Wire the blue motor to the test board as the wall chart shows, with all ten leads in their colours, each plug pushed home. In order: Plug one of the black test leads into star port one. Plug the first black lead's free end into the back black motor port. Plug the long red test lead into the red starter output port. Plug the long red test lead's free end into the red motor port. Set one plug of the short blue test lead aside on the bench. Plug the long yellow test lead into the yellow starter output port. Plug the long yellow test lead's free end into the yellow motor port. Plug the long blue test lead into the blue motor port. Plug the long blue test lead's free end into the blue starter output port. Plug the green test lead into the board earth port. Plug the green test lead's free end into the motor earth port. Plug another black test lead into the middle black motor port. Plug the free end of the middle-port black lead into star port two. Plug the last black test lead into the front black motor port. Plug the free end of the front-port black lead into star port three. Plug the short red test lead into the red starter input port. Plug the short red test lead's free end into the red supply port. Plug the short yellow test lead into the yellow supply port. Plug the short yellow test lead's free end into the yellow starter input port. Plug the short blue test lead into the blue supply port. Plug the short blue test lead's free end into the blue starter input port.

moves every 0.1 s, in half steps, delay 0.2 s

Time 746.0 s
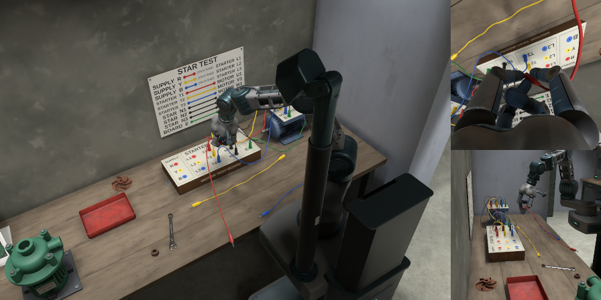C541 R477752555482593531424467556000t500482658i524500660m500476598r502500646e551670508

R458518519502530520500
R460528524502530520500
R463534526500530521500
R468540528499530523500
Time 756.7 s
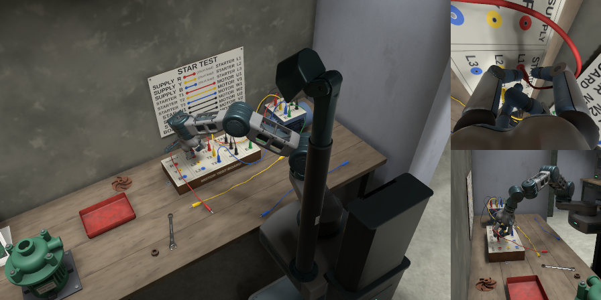C541 R444781575507591542515458589000t500480657i528500657m500476598r478500658e497700518

Ri493500501r507500500
Ri485500494r516500492
R500500500i484500493r516500492
Ri484500492r516500491
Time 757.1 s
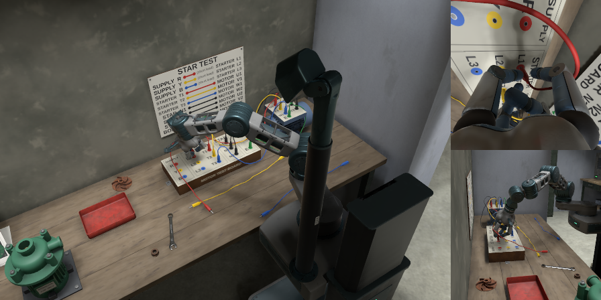C541 R444781575507591542515458589000t500480657i524500658m500476598r482500658e497700518

Ri487500494r514500491
Ri487500493r514500490
Ri486500492
Ri487500492
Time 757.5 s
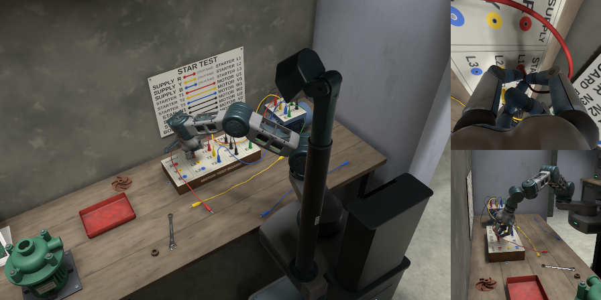C541 R443781575507591542515458589000t500480657i513500652m500476598r493500652e496700518

hold
hold
R500506500
R500514500
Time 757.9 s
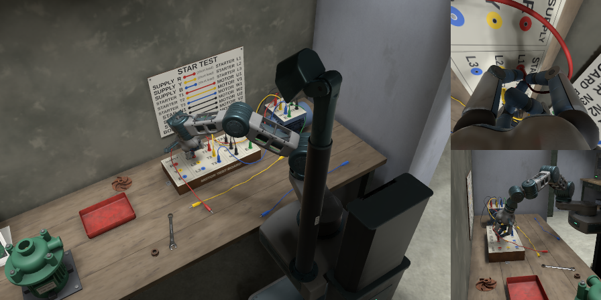C541 R444781575507591542515458589000t500480657i512500652m500476598r493500651e496700518

R500520500
R500522500
R500526500
R500532500
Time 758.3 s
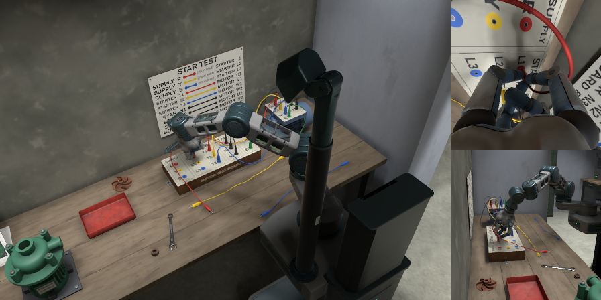C541 R443782575507590542516457589000t500480657i512500652m500476598r493500651e496700518

R503536500
R503540500
R502542501
R500544500
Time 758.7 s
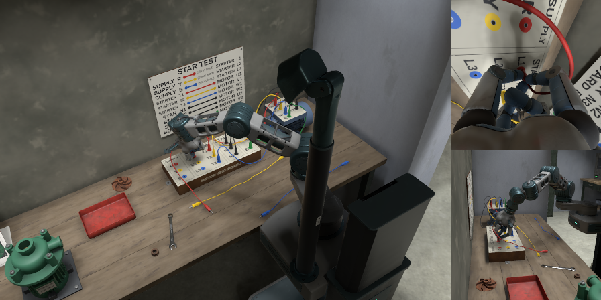C541 R443783575506590543516457589000t500480657i512500651m500476598r494500649e497701518

hold
hold
R500528500
R500520500
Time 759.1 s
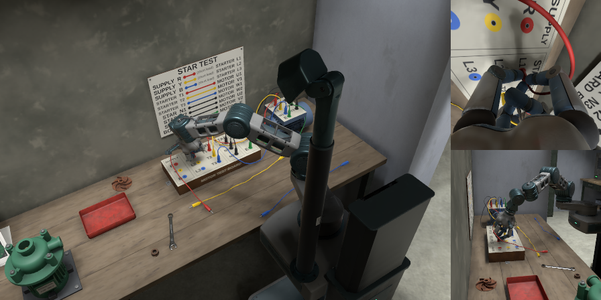C541 R444784575506590543516457589000t500480657i512500650m500476598r493500649e496701519

R500514500
R500508500
R500508500
hold
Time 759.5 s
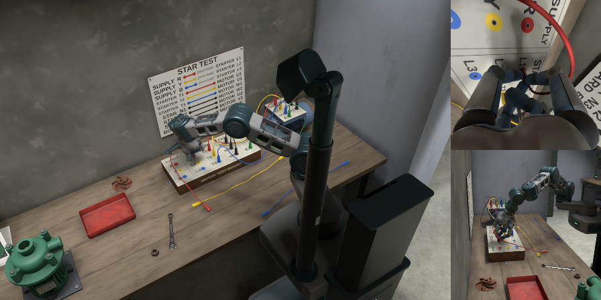C541 R444784575506590542516457589000t500480657i512500651m500476598r493500649e497701519

hold
hold
Rt500485500i507500499r492500501
Rr493500500
